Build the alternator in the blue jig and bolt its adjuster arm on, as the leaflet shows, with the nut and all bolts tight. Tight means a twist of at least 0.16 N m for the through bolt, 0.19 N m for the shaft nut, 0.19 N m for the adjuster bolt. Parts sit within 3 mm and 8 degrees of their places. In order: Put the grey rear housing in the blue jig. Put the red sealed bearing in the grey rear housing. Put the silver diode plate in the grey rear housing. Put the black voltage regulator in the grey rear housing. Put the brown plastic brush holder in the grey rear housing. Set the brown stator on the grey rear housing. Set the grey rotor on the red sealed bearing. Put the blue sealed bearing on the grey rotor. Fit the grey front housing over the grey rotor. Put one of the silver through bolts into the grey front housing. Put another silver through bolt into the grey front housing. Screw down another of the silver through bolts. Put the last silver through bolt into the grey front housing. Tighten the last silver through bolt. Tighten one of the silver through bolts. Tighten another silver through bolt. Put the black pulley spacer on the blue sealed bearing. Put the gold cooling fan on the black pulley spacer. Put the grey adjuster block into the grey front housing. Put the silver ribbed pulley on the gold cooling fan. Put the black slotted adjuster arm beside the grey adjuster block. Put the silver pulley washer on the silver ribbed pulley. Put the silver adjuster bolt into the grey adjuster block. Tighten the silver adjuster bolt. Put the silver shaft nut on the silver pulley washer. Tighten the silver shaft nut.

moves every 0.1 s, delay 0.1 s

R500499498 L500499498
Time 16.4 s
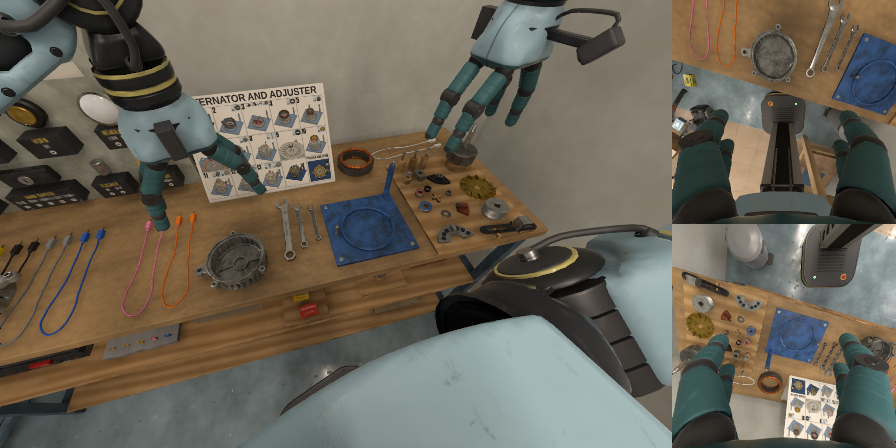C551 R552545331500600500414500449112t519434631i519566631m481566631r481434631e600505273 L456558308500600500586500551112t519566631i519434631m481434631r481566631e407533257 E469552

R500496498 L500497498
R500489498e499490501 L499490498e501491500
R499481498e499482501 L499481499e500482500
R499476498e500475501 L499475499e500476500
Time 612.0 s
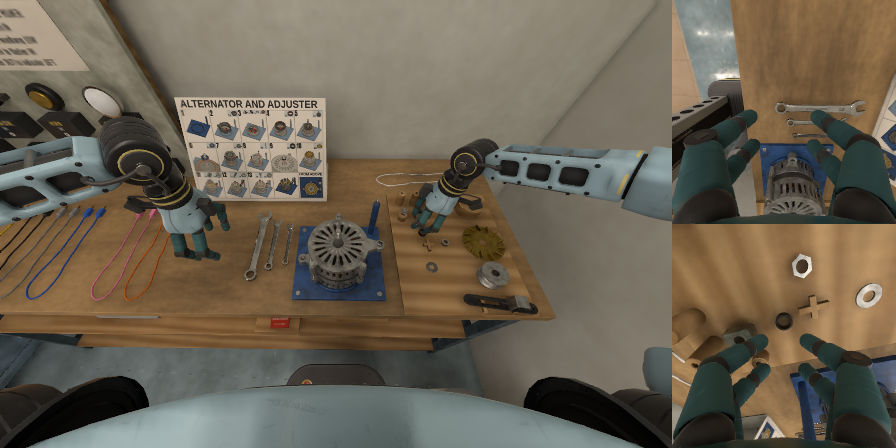C554 R560630344483598505473500404032t518476631i519524631m481524631r481476631e608543283 L437602313500600501501499600055t519535632i519464631m481465631r481535631e379543262 E500554

R500502499500500500500
hold
hold
hold
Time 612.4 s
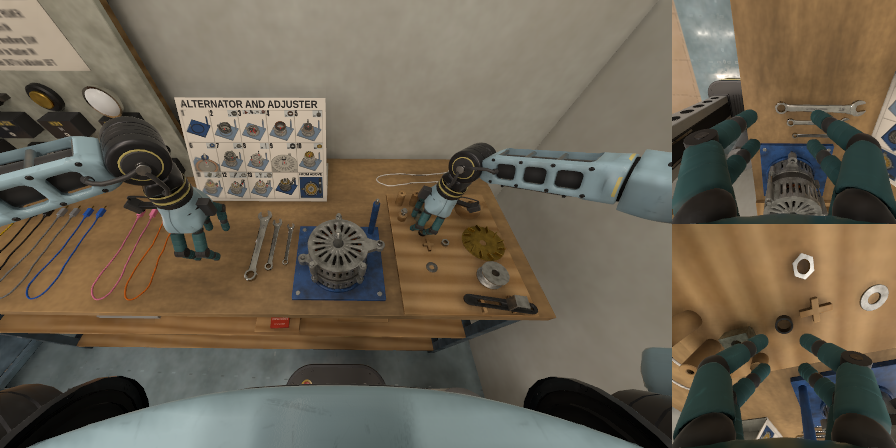C553 R560631344483598505473500404032t518476631i519524631m481524631r481476631e608544283 L437602313500600501501499600055t519535632i519464631m481465631r481535631e379543262 E500554

R500502499
R500506499
R501510499
R501513499
R501514499
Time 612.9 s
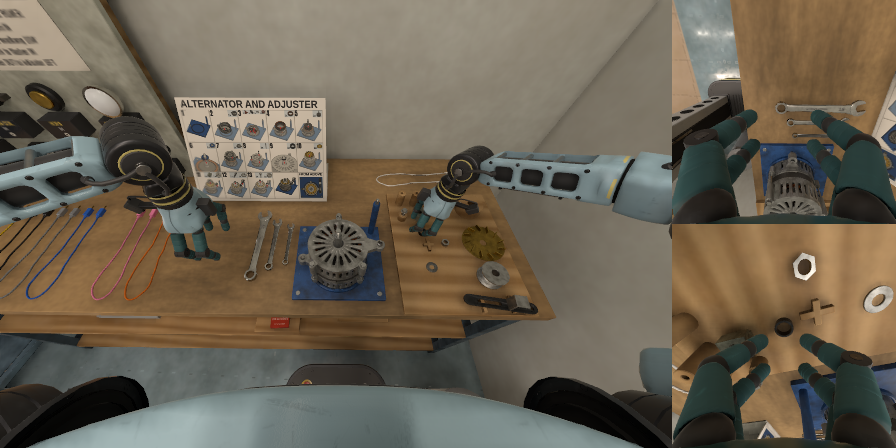C553 R561633344483598505473500404032t518476631i519524631m481524631r481476631e608545284 L437602313500600501501499600055t519535632i519464631m481465631r481535631e379543262 E500554

R500515499
R500512499
R500509499
R500505498
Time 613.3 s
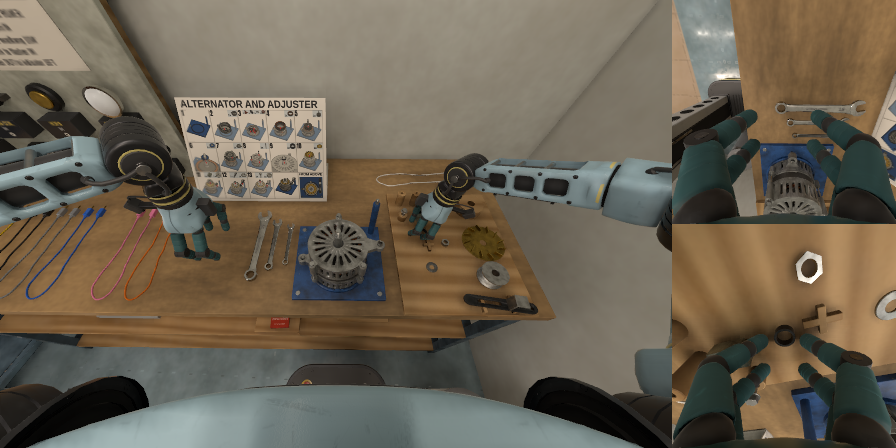C554 R561638344483598504473500404032t518476631i519524631m481524631r481476631e607547285 L437602313500600501501499600055t519535632i519464631m481465631r481535631e379543262 E500554

hold
hold
hold
Rt500505500i500495500m500495500r500505500
hold
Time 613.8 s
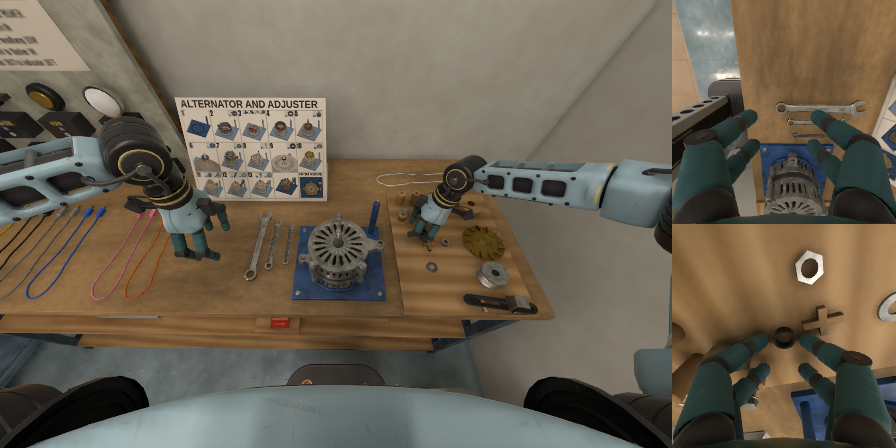C553 R561639344483598505473500404032t518476631i519524631m481524631r481476631e607548285 L437602313500600501501499600055t519535632i519464631m481465631r481535631e379543262 E500554

Rt500505500r500505500
Rt500505500i500495500m500495500r500505500
Rt500505500i500495500m500495500r500505500
Rt500505500i500495500r500505500
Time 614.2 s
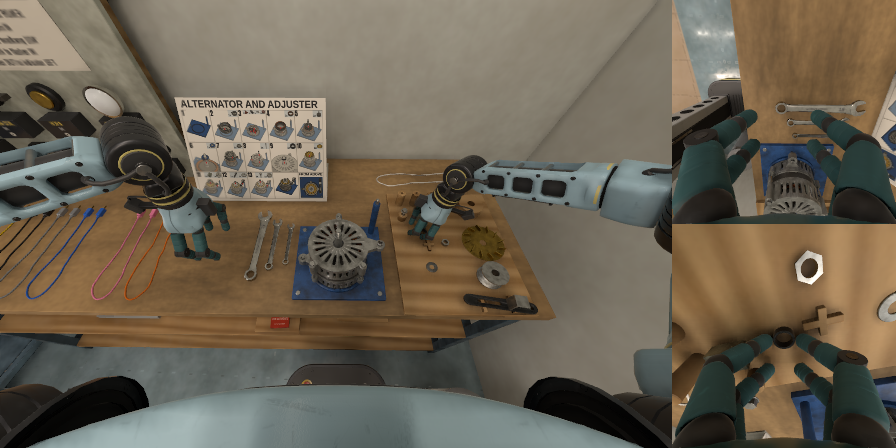C553 R561639344483598505473500404022t518481631i519520631m481519631r481482631e607548285 L437602313500600501501499600055t519535632i519464631m481465631r481535631e379543262 E500554

Rt500501500i500499500m500495500r500505500
Rm500495500r500505500
Rr500505500
Rm500495500r500505500
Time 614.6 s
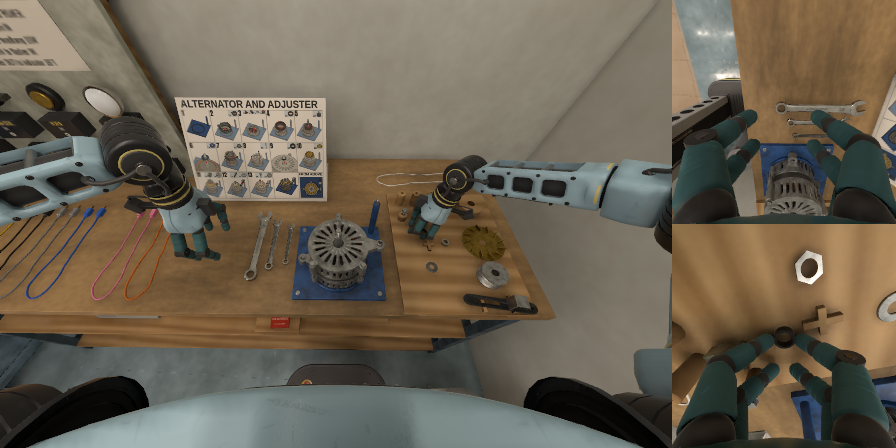C553 R561639344483599505473500404021t518482631i519519631m481513631r481488631e607548285 L437602313500600501501499600055t519535632i519464631m481465631r481535631e379543262 E500554

Rm500495500r500505500
Rm500495500r500505500
Rm500495500r500505500
Rt500501500i500498500m500499500r500501500
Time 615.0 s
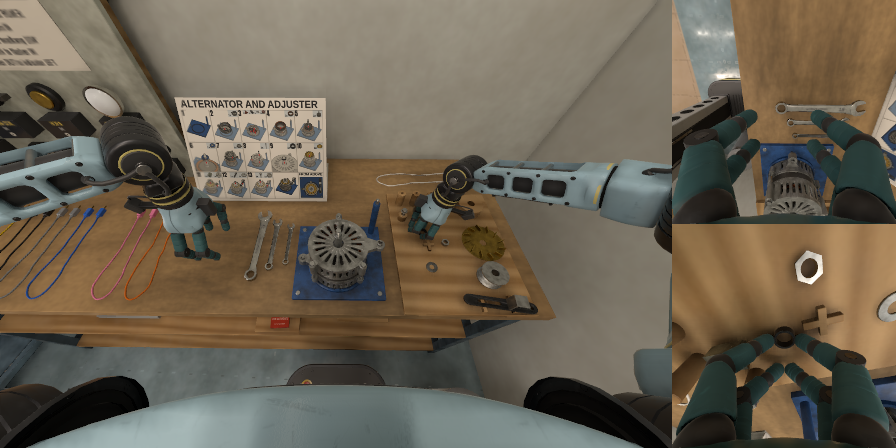C553 R561639344483599505473500404021t518482631i519519631m481508631r481493631e607548285 L437602313500600501501499600055t519535632i519464631m481465631r481535631e379543262 E500554

Rt500505498i500493498m500495497r500505497
Rt500508497i500488496m500491495r500510494
Rt500509497i500487495m500490495r500511494
R501500500
R501498500t500507498i500488496
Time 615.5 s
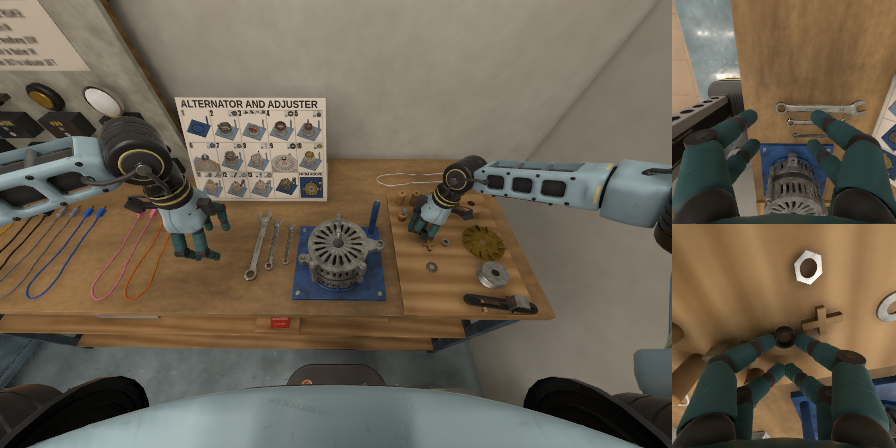C553 R561639344483599504473500404018t518484630i519518631m481507630r481495630e607548285 L437602313500600501501499600055t519535632i519464631m481465631r481535631e379543263 E500554

R501495500
R500492499i500488496
R500489498
R500487498
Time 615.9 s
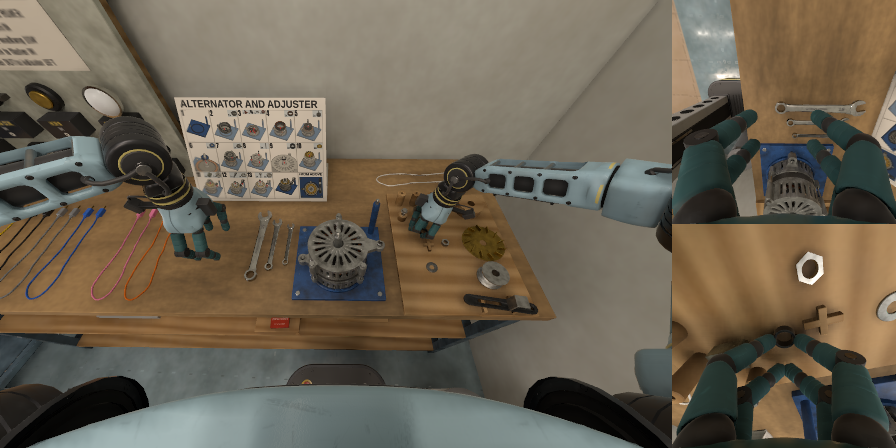C554 R561637344483598505473500404017t518484631i519518631m481507630r481495630e607547284 L436602313500600500501500600055t519535632i519464631m481465631r481535631e379543262 E500554

R500486499
R500485499
hold
R500494499
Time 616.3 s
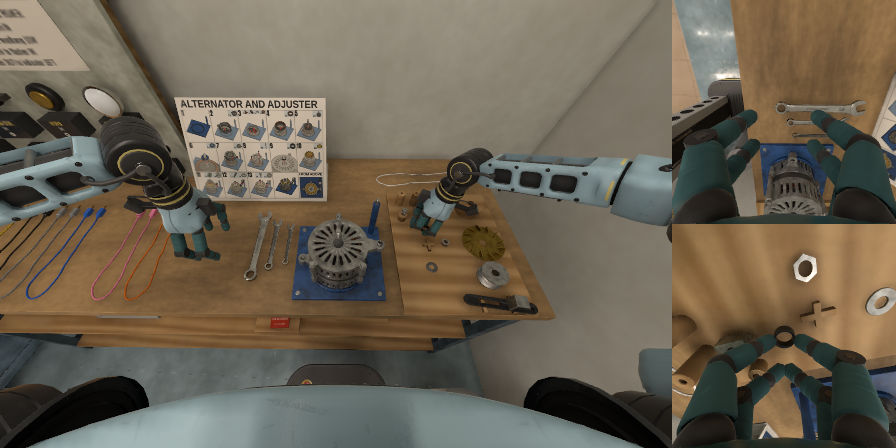C553 R561633344483598505473500404017t518484631i519518631m481507630r481495630e608545284 L437602313500600501501499600055t519535632i519464631m481465631r481535631e379543262 E500554

hold
hold
R500499499
hold
R500496499
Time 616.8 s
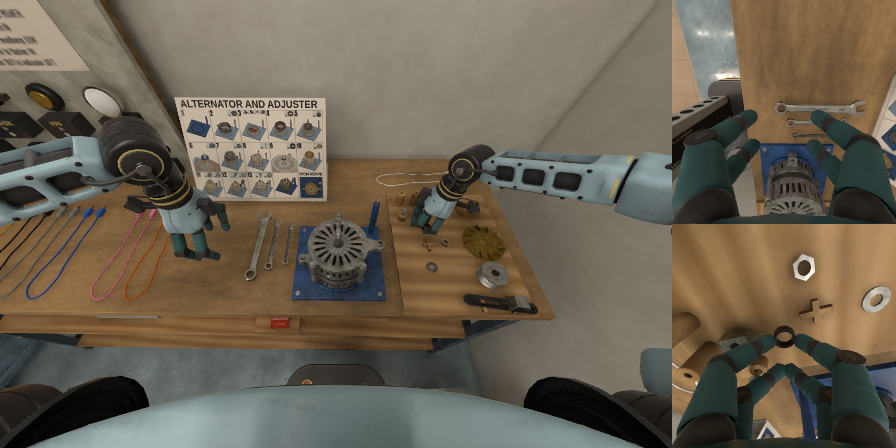C553 R561632344483598505473500404017t518484631i519518631m481507630r481495630e608545283 L437602313500600501501499600055t519535632i519464631m481465631r481535631e379543262 E500554

R500490499
R500477499
R500461499
R500447499
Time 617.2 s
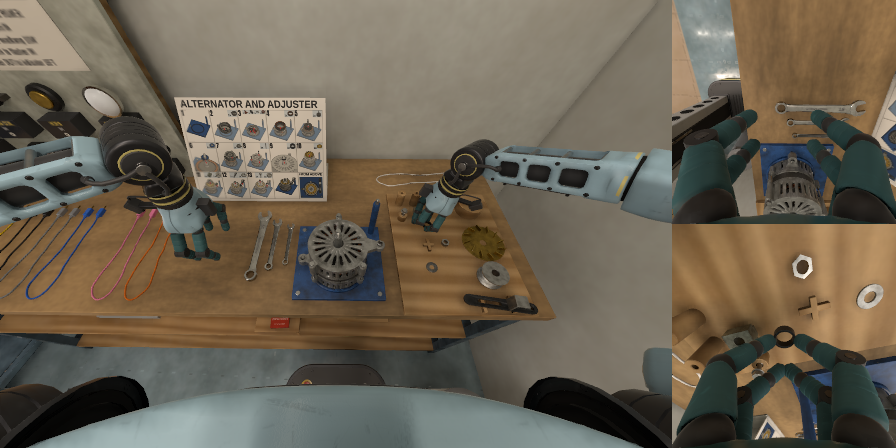C554 R561628344483598505473500404017t518484631i519518631m481507630r481495630e609544283 L437602313500600500501500600055t519535632i519464631m481465631r481535631e379543262 E500554

R500436499e504476491
R500432499
R499432498
R493439496
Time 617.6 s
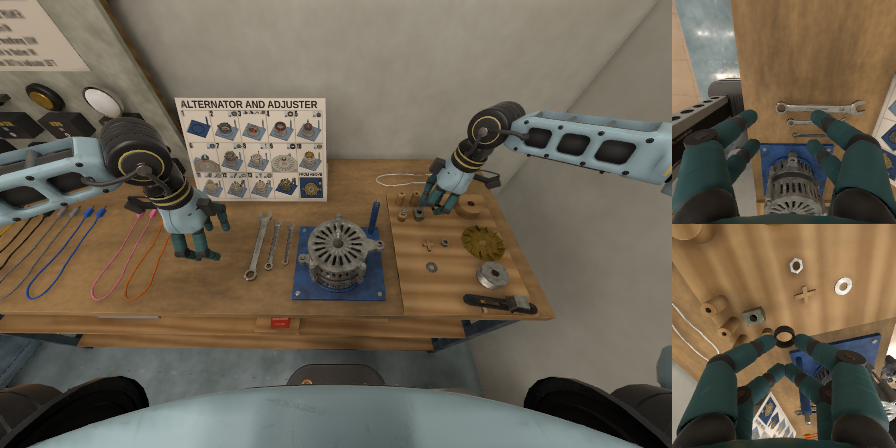C553 R561608344483598505473500404017t518484631i519518631m481507630r481495630e611537279 L436603313500600500501500600055t519535632i519464631m481465631r481535631e379543262 E500554

R484451492
R470467487
R456482481
R446492477e481486514
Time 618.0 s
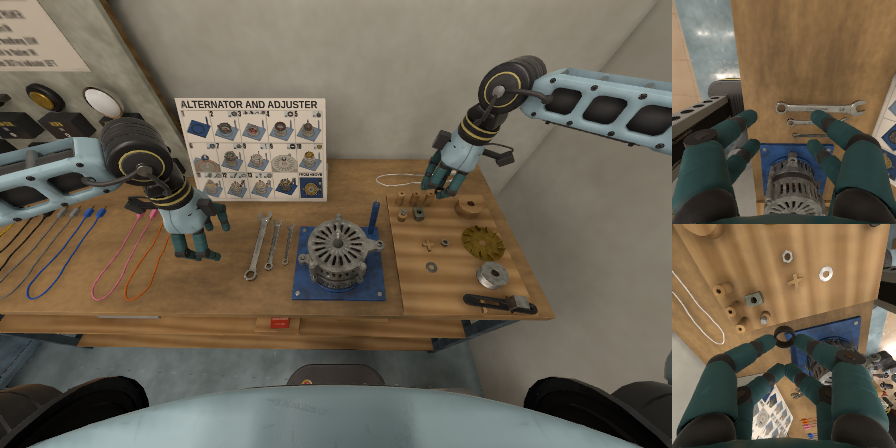C553 R554593342483598505473500404017t518484631i519518631m481507630r481495630e610532278 L436603313500600500501500600055t519535632i519464631m481465631r481535631e379543262 E500554

R440497475
R437499473499500500500
R436500473
R436500472
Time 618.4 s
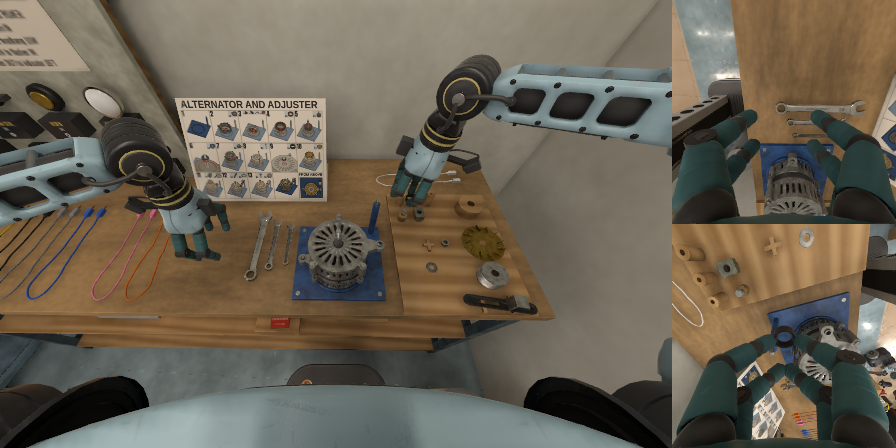C553 R535592334484599505473500404017t518484631i519518631m481507630r481495630e604527282 L437603313500600501501499600055t519535632i519464631m481465631r481535631e379543262 E500554

R436500472
R437500472e459488519
R437500473
R444501475499499501500
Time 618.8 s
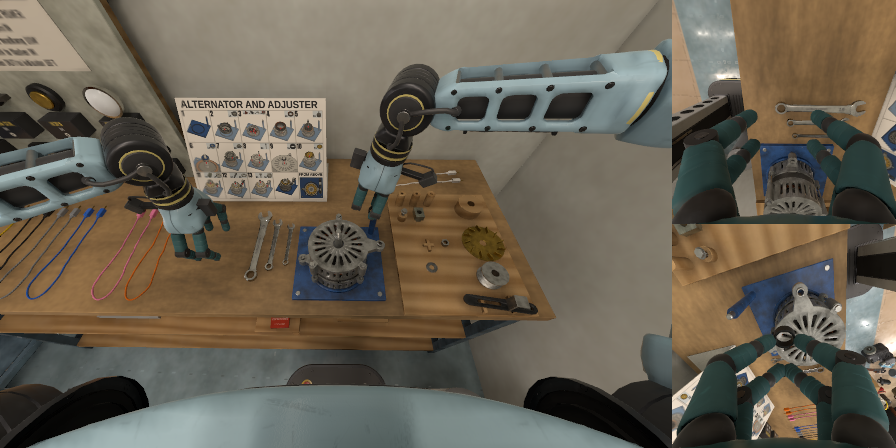C553 R514592326484599504473500404017t518484631i519518631m481507630r481495630e592523289 L437603313500600501501499600055t519535632i519464631m481465631r481535631e379543262 E500554

R454503480
R468507485
R482510491
R493509495
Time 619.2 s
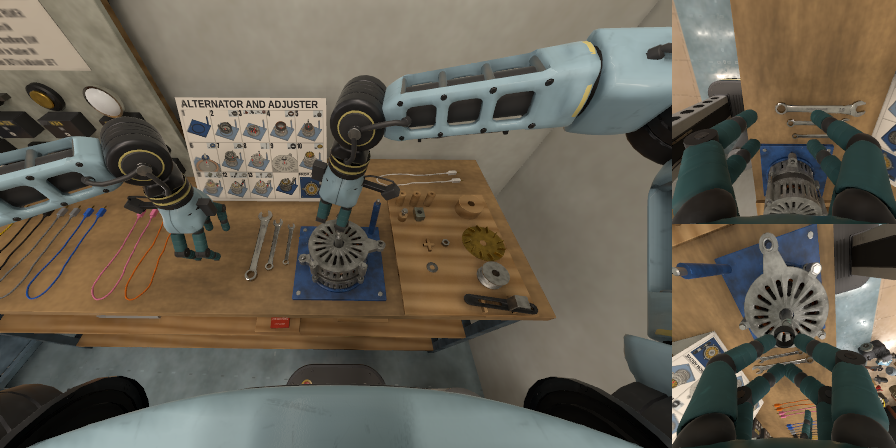C553 R499593320484599503473499404017t518484631i519518631m481507630r481495630e580521294 L437603313500600501501499600055t519535632i519464631m481465631r481535631e379543262 E500554

R499506498
hold
hold
hold
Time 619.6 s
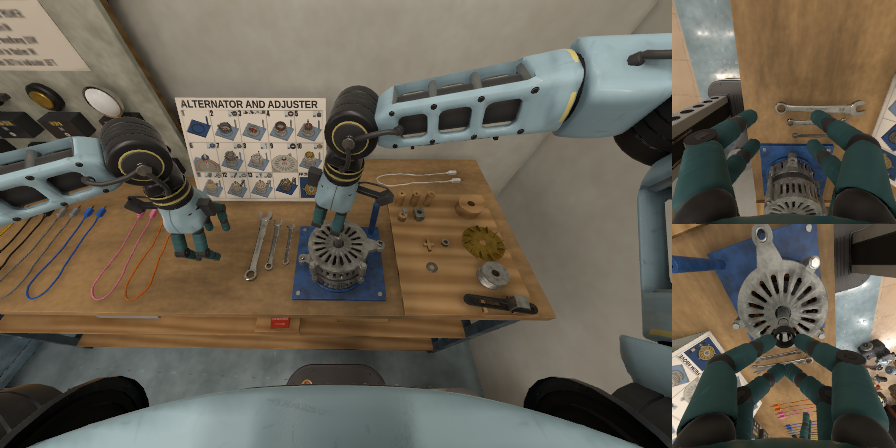C553 R498595319484599503473499404017t518484631i519518631m481507630r481495630e578522295 L437603313500600501501499600055t519535632i519464631m481465631r481535631e379543262 E500554

R501501499
R501502499
R501504500
R500505500
R500505500
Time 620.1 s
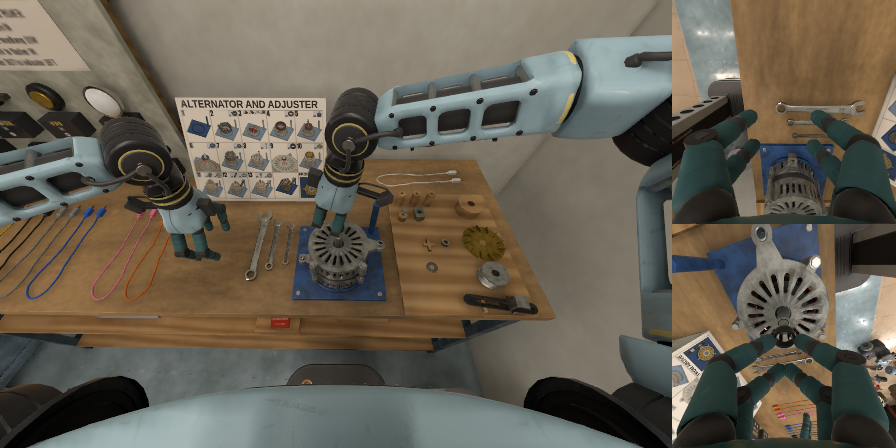C553 R498596320483599503473499404017t518484631i519518631m481507630r481495630e578522295 L437603313500600501501499600055t519535632i519464631m481465631r481535631e379543262 E500554

R501505499
R501505499
R501505498
R501506499
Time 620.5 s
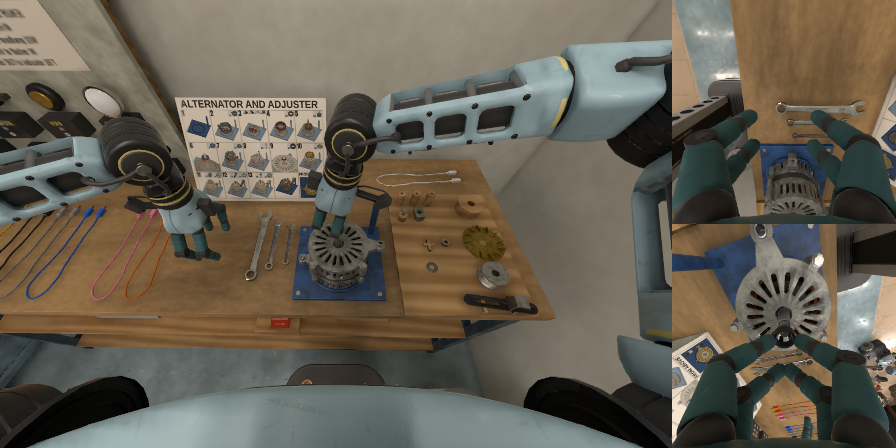C553 R498598320483599503473499404017t518484631i519518631m481507630r481495630e577523296 L437603313500600501501499600055t519535632i519464631m481465631r481535631e379543262 E500554

R501508499
R501514499
R501519499
R501521499
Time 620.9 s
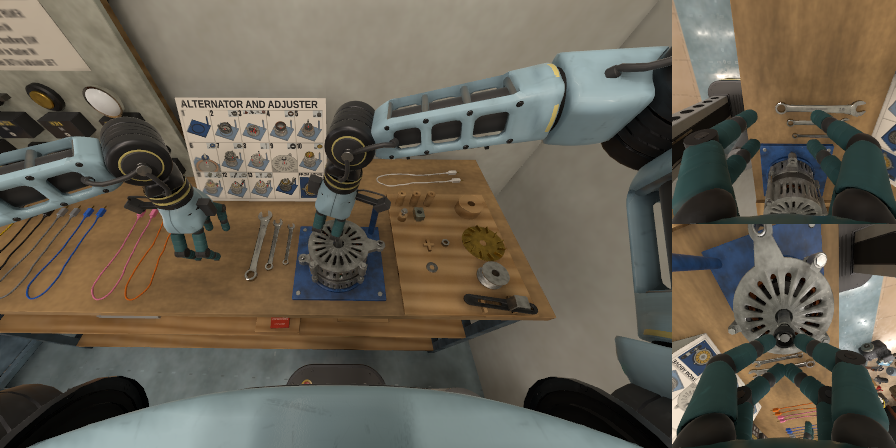C553 R498601320484599503473499404017t518484631i519518631m481507630r481495630e577524296 L437603313500600501501499600055t519535632i519464631m481465631r481535631e379543262 E500554

R501520499
R501516499
R501512499
R501509499
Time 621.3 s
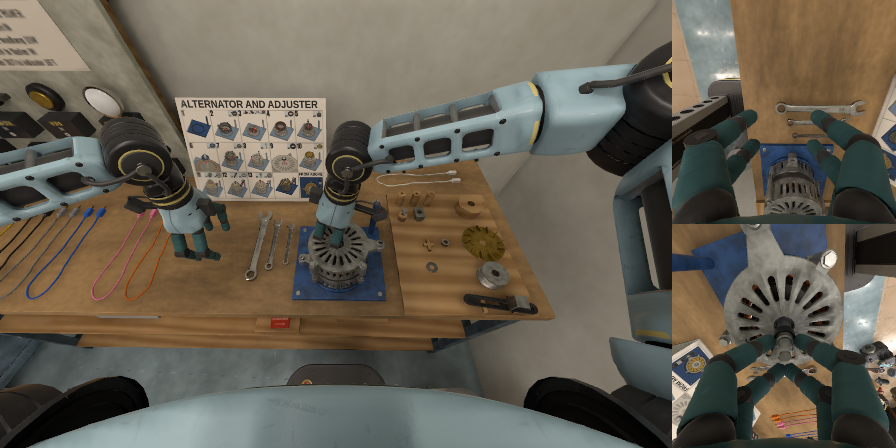C553 R498607320484599503473498404017t518484631i519518631m481507630r481495630e576527298 L437603313500600501501499600055t519535632i519464631m481465631r481535631e379543262 E500554

R501507499
R501506499
R501504499
hold
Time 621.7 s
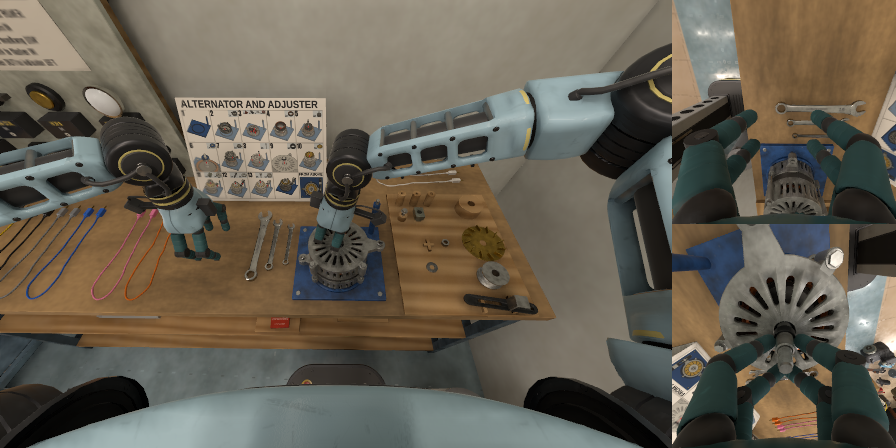C553 R498610320483599503473499404017t518484631i519518631m481507630r481495630e576528298 L437603313500600501501499600055t519535632i519464631m481465631r481535631e379543262 E500554

hold
hold
R501500499
R501501499
hold
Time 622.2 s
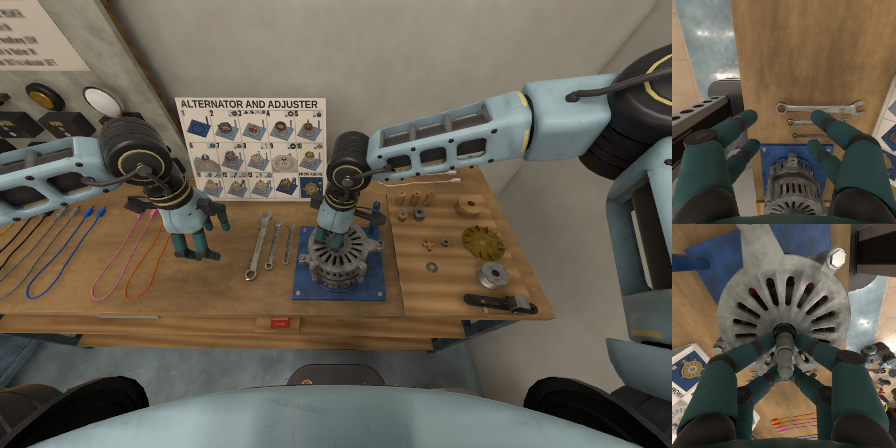C553 R498611320483599503473499404017t518484631i519518631m481507630r481495630e575528298 L437603313500600501501499600055t519535632i519464631m481465631r481535631e379543262 E500554

R501502499
hold
hold
Rt500505499i500490497m500493497r500507497
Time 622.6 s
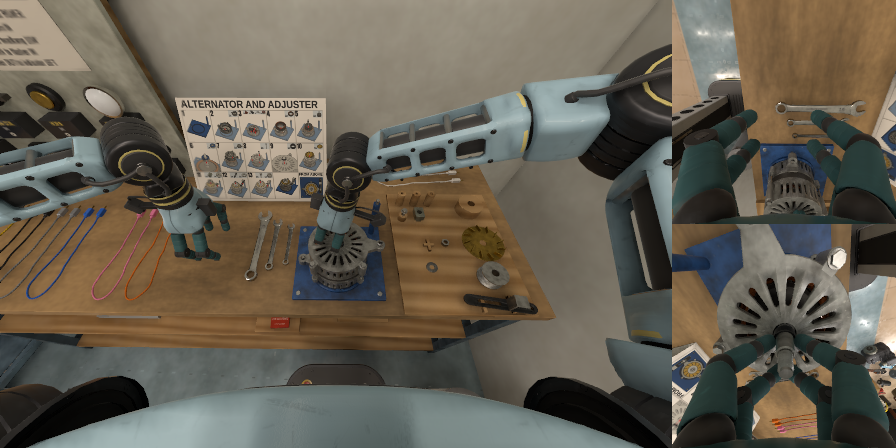C553 R498611320484599503473499404017t518485630i519518631m481507630r481495630e575528298 L437603313500600501501499600055t519535632i519464631m481465631r481535631e379543262 E500554

Rt500501500i500497499m500498499r500502499
Rt500499500i500501500m500501500r500499500
Rt500497500i500503500m500503500r500497500
Rt500494500i500505500m500505500r500495500
Rt500481500i500518500m500522500r500477500
Rt500474500i500525499m500525500r500474500
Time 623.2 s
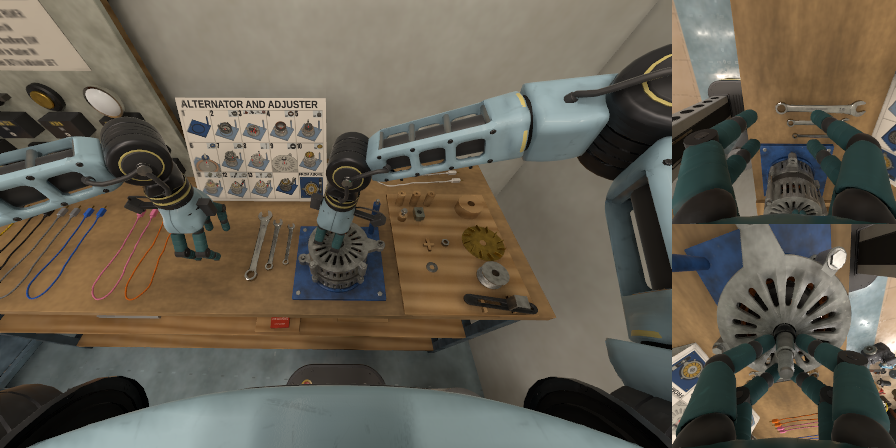C553 R498611320484599503473499404021t518483630i519520631m481509630r481492631e575528298 L437603313500600501501499600055t519535632i519464631m481465631r481535631e379543262 E500554

Rt500473499i500526499m500521500r500478500
Rt500479499i500514499
Ri500498500m500505500
Ri500491501r500497500
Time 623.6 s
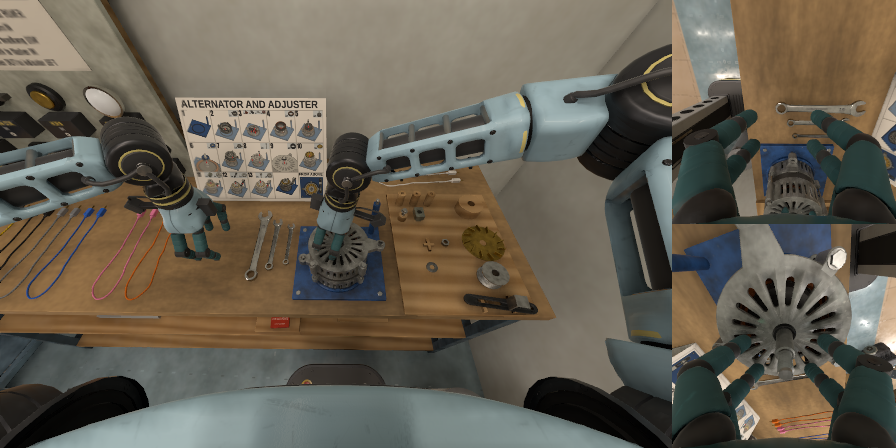C553 R498611320484599503473499404072t518456630i519544630m481532631r481468631e575528298 L437603313500600501501499600055t519535632i519464631m481465631r481535631e379543263 E500554

Rt501500501i500490501
Rt500511502i500494501
Rt500514501i500495500
R501500499t500506501i500496500m500495500r500505500
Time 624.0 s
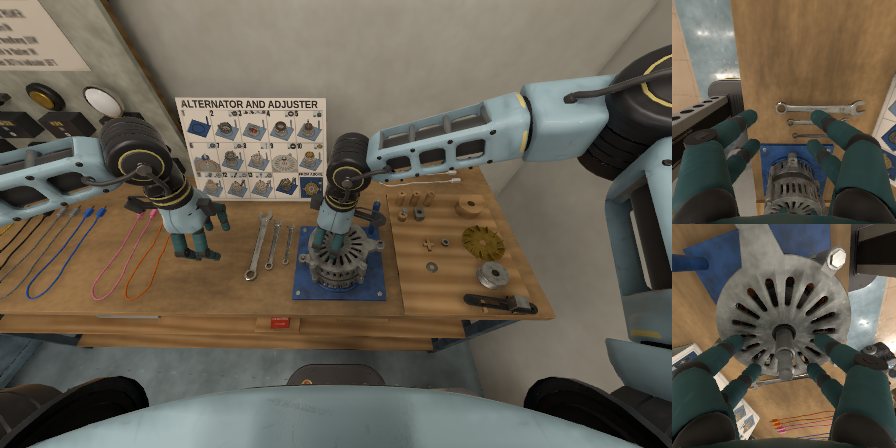C553 R498611320484599503473499404070t519452630i519538631m481534631r481466631e575529298 L437603313500600501501499600055t519535632i519464631m481465631r481535631e379543262 E500554

R501495498t500507500i500490499m500490499r500511499
R500487498t500508500i500487498m500488498r500513498
R501473499i500488498
R501462499t500503501i500505501m500508501r500492501
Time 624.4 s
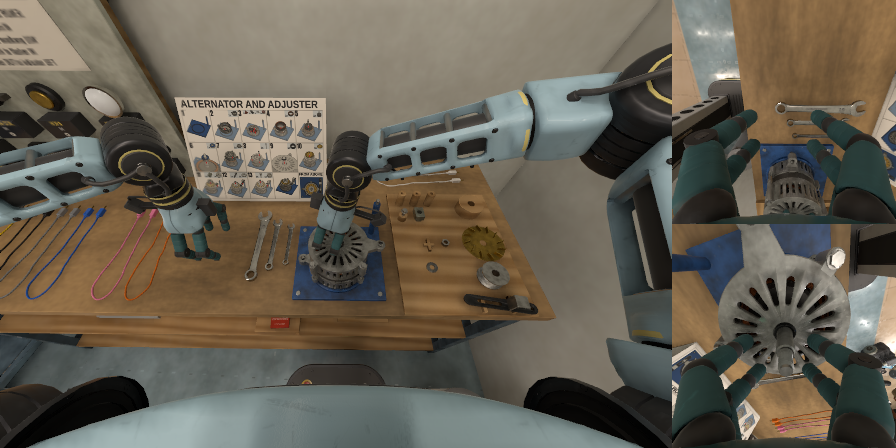C554 R498610320484599503473499404051t519462631i519530630m481527630r481473630e576528298 L437603313500600500501500600055t519535632i519464631m481465631r481535631e379543262 E500554

R501458498e505482492
R503462498t500499500
R510471500500499500500
R522481502500498499500i500502500
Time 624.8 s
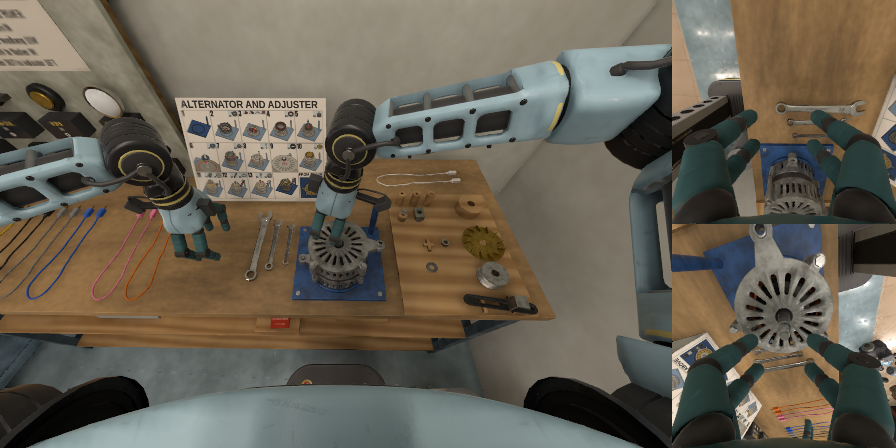C553 R498598320483599504473499404051t519466631i519533631m481533631r481468631e578523295 L437603313500600501501499600055t519535632i519464631m481465631r481535631e379543262 E500554

R542489506500495498500
R560495508500493497500
R575498510499491497500
R583500510499490496500
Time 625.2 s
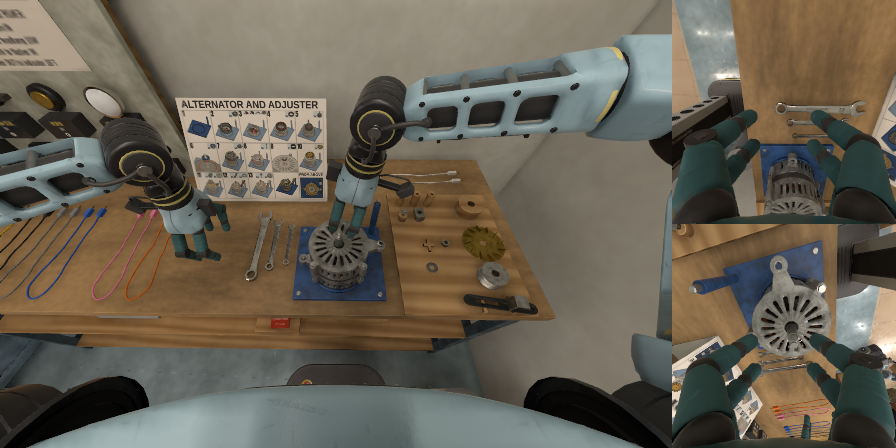C553 R509593321485599503478500403053t519465631i519534631m481534631r481466631e587522291 L437603313500600500501500600055t519535632i519464631m481465631r481535631e379543262 E500554

R587500511499489495500e552512467
R588501511500489495500
R588501511500489495500
R588501511500490495500
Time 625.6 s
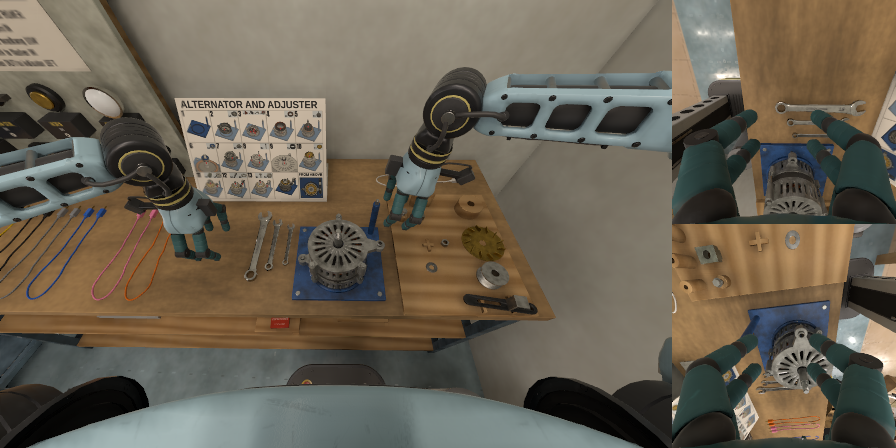C553 R536593325488599501489500401053t519465631i519535631m481534631r481466631e605526281 L436603313500600501501499600055t519535632i519464631m481465631r481535631e379543262 E500554

R588501511500490495500
R589501511500490494500e526515468
R589501511500489494500e521513471
R588500511500489494500e517512474
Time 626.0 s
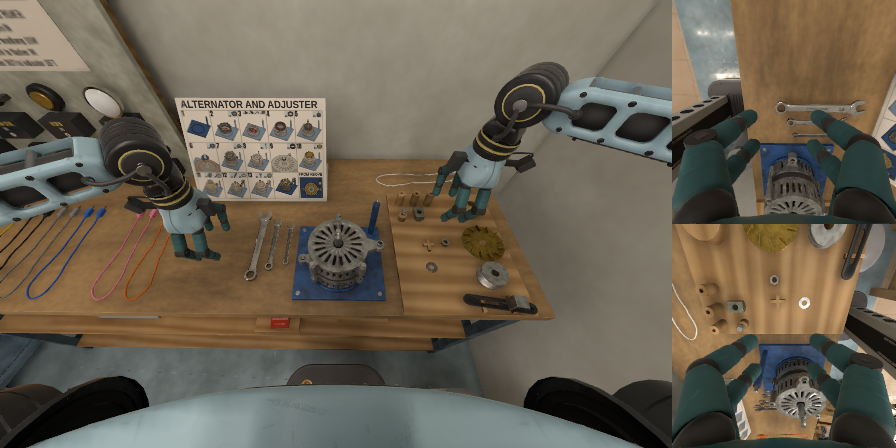C553 R565593329492600500501500400053t519465631i519535631m481535631r481466631e617532269 L436603313500600501501499600055t519535632i519464631m481465631r481535631e379543262 E500554

R585501510500489495500e513511479
R581502510501490495500
R567509508501492496500
R551517506501494496500
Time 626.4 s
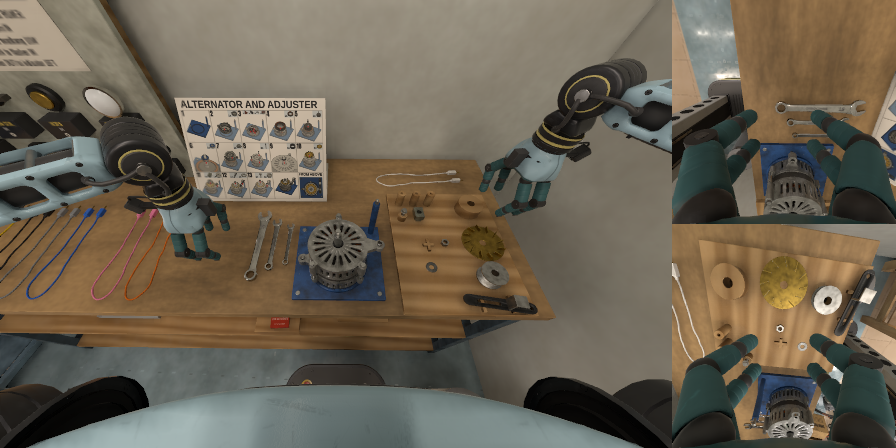C553 R593593333496600500513500401053t519465631i519535631m481535631r481466631e622536261 L436603313500600501501499600055t519535632i519464631m481465631r481535631e379543262 E500554

R531529503
R516539501
R506546500
R501549499
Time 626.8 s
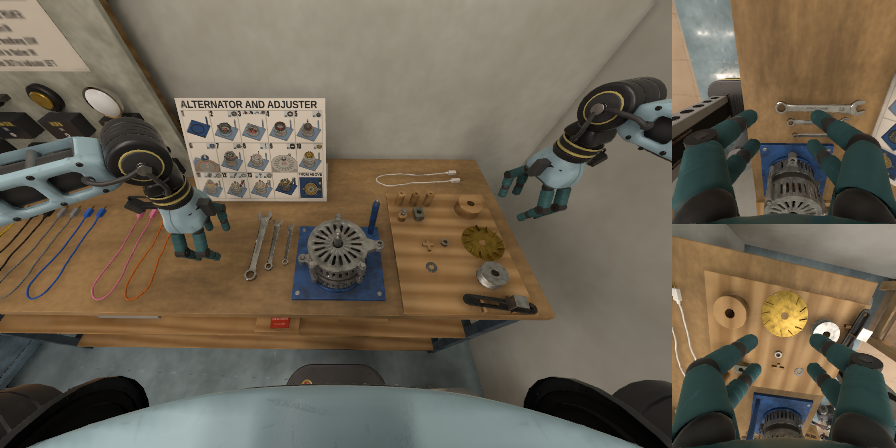C553 R606601335499600500518500402053t519465631i519535631m481535631r481466631e623540260 L436603313500600501501499600055t519535632i519464631m481465631r481535631e378543262 E500554

R500550499
R500551499
R500549499
R499545499
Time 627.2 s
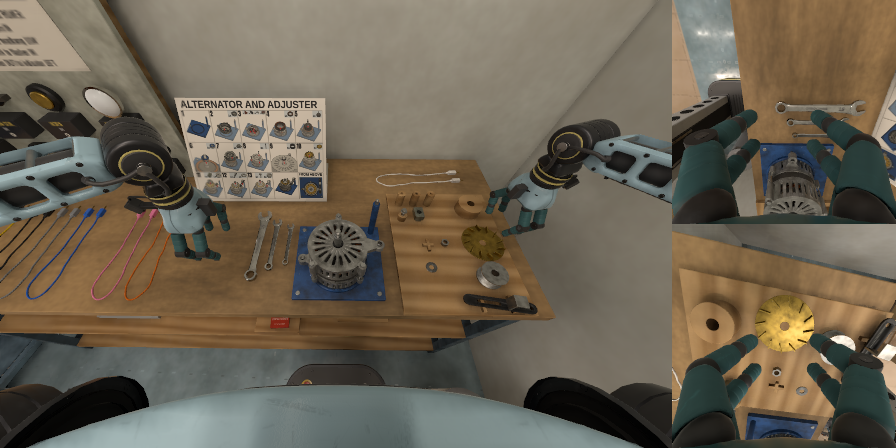C553 R606620335499600500519500402053t519465631i519535631m481535631r481466631e622544263 L436603313500600501501499600055t519535632i519464631m481465631r481535631e379543262 E500554

R499535499e498513506
R499524499e499513504
R500513499e499509503
hold
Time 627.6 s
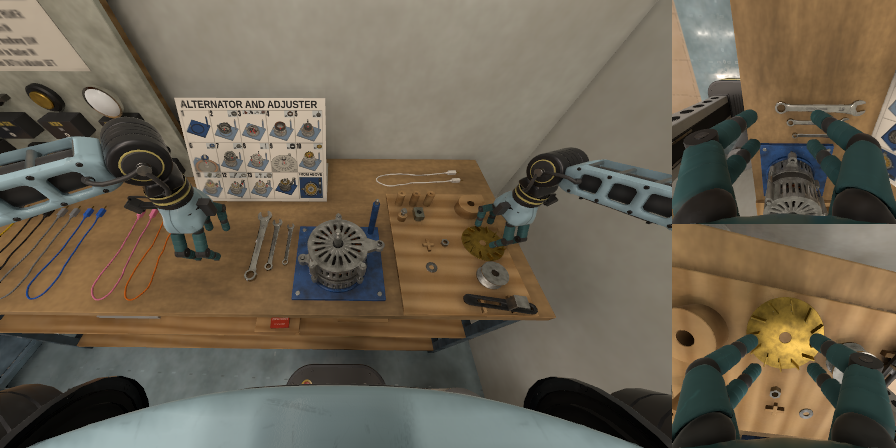C553 R606630335500600500519500402053t519465631i519535631m481535631r481466631e621547265 L436603313500600501501499600055t519535632i519464631m481465631r481535631e379543262 E500554

hold
hold
hold
R500503498
R500506498
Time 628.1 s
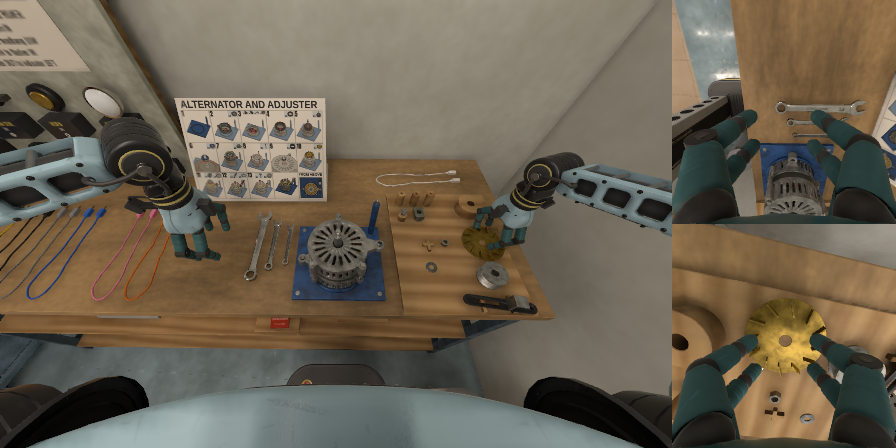C553 R606632335500600500518500402053t519465631i519535631m481535631r481466631e621548265 L436603313500600501501499600055t519535632i519464631m481465631r481535631e379543262 E500554

R500510498
R500512498
R500514498
R500514499
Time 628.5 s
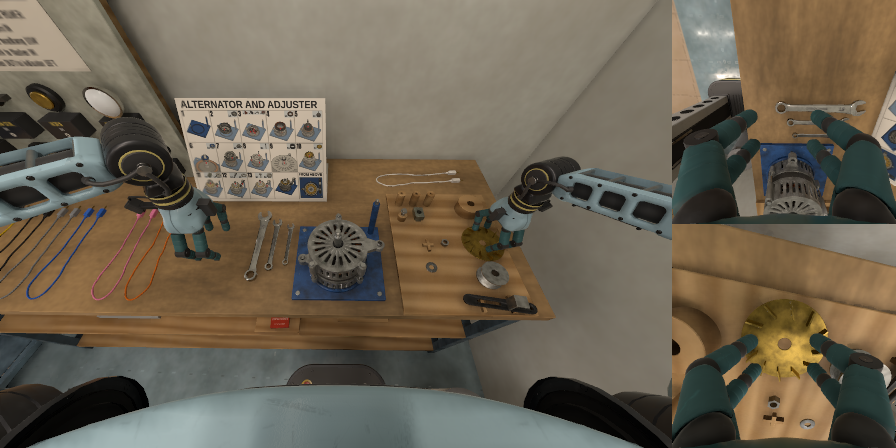C553 R606635335500600500518500402053t519465631i519535631m481535631r481466631e621549266 L436603313500600501501499600055t519535632i519464631m481465631r481535631e379543262 E500554

R500512499
R500508499
hold
hold
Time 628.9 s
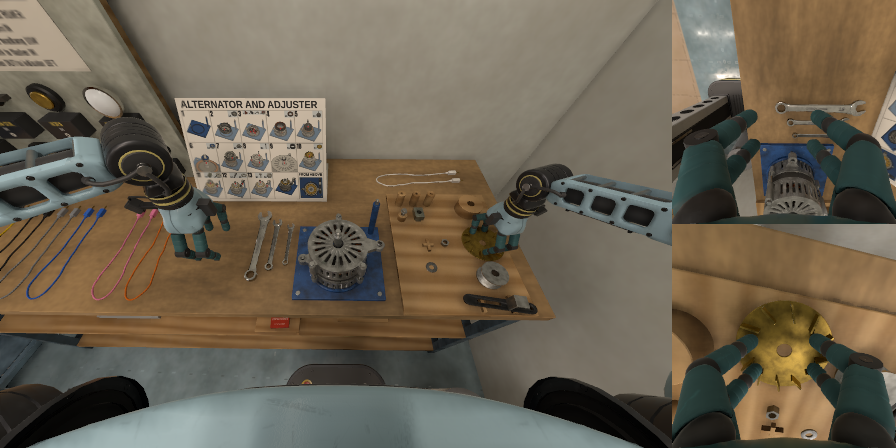C553 R607639335500600500519500402052t519466631i519534631m481534631r481466631e621550267 L436603313500600501501499600055t519535632i519464631m481465631r481535631e379543262 E500554

hold
Rr500498500
Rt500500501
Ri500502500
Rt500489501i500513500m500511500r500487500
Rt500487499i500515499m500513499r500485499
Rt500486499i500517499m500514499r500483499
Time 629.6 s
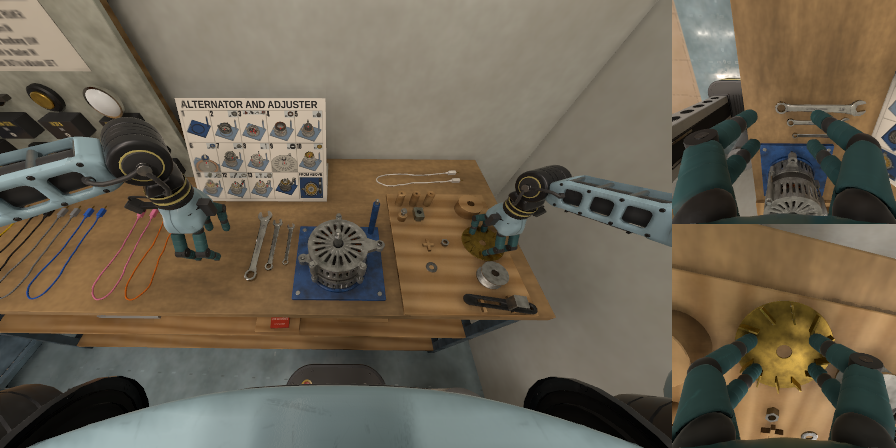C553 R607639335500600500519501402061t519459632i519536631m481540631r481464631e621550267 L436603313500600501501499600055t519535632i519464631m481465631r481535631e379543263 E500554

Rt499491499i500516499m500510499r500484499
Ri500516498m500508499r500484498
Ri500517498r500483498
Rt499498499i500518498m500504499r500483498
Rt499499499i500519498r500482498
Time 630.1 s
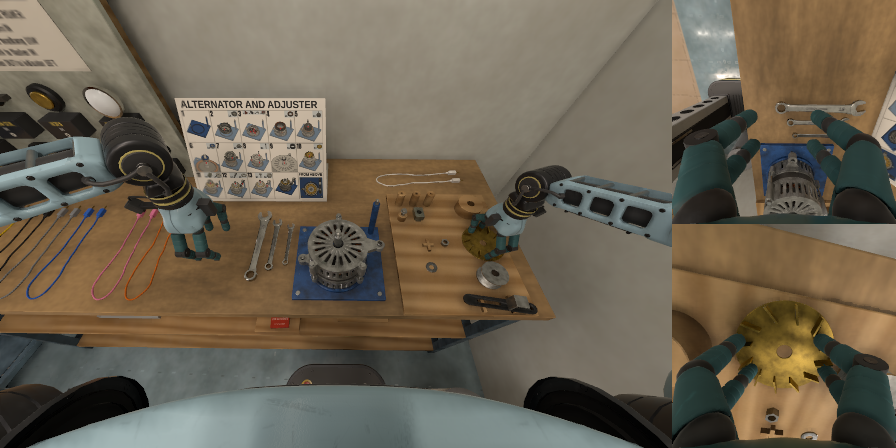C553 R607640335500600500519500402070t519452631i519539631m481547630r481461631e620550267 L436603313500600501501499600055t519535632i519464631m481465631r481535631e379543262 E500554

Rt499500499i500519498m500503500r500481498
Rt499501500i500520498r500480498
Ri500521498m500502500r500479497
Rt498501501i500522498r500478498
Rt498502500i500523497m500501500r500477497
Rt498502500i500523497m500500501r500476497
Ri500524497
R499499499t497503500m500499500r500475496
R499498499i500525496m500498500r500474496
R500496499t497503501i500526496r500473496
R500493499m500497500r500472495
